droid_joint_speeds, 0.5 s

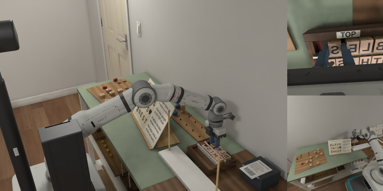R joints 99 63 53 0 64 -8, -59 -713 55, -1 0 -100, -100 2 1, 27. Torso joints 546. Base. Camera -1032 66 978, 82 -35 -46, -42 -91 -5

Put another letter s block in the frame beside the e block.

[0.02, 0.00, 0.00, 0.00, 0.00, -0.02, 1.00, 0.000, 0.000, 0.000, 0.000]
